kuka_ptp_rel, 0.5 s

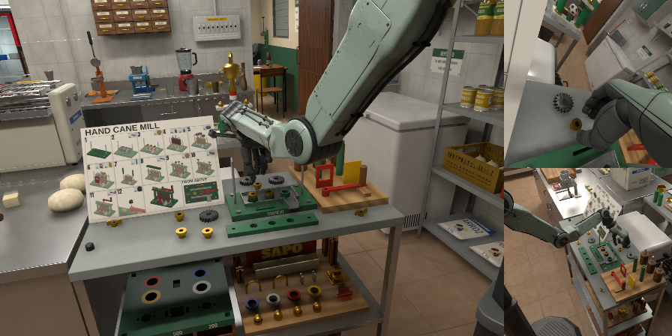R joints 10 30 64 -33 -78 57, 695 -209 42, -10 -3 -99, 41 -91 -1, 37, tips 20 28 148, 31 84 150, 8 84 150, -13 48 80. Torso joints 834. Camera -122 492 515, 71 -59 -39, -66 -75 -5

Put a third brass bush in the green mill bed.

PTP_REL {A1 -0.15, A2 1.39, A3 -4.04, A4 -0.95, A5 1.21, A6 2.52}
GRIP(36.6)
